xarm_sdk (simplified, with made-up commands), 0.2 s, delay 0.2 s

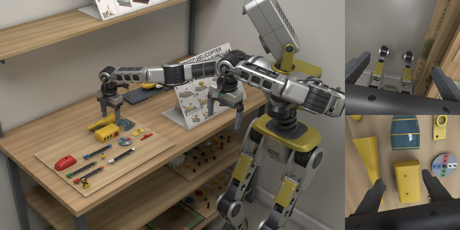R 460 -566 89, 0 0 -100, -14 99 0, 68. L 403 2 322, 0 0 -100, 0 -100 0, 110. Base. Camera 1505 817 1200, -61 -59 -54, -70 71 2
right.set_servo_cartesian([459.9, -565.8, 89.2, 180.0, -0.2, -172.2])
right.set_gripper_position(525)
left.set_servo_cartesian([402.7, 1.9, 322.3, 180.0, 0.0, 0.0])
left.set_gripper_position(850)
base.move(0.0, 0.0, 0.0)

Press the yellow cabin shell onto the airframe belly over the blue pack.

right.set_servo_cartesian([495.5, -556.2, 73.8, 180.3, 0.3, -179.6])
left.set_servo_cartesian([402.6, 1.8, 322.4, 180.0, 0.0, 0.0])
base.move(0.1, 0.0, 0.0)
